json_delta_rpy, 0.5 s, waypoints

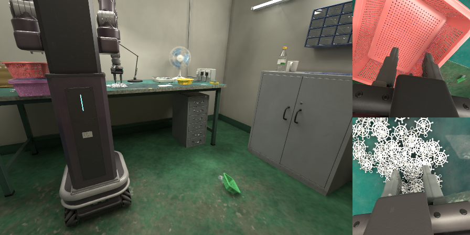R 405 -263 800, 27 -5 -96, -27 -96 -2, 38. L 328 241 1013, -1 0 -100, 19 -98 0, 43. Base. Camera -1107 -64 963, 84 -43 -32, -45 -89 2

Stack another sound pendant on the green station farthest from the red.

{"right": {"position": {"x": 0.1, "y": 0.4, "z": -23.5}, "rotation": {"roll": -0.4, "pitch": -0.7, "yaw": 0.0}}, "base": {"forward": 0.1, "left": 0.1, "turn_left": 0.0}}
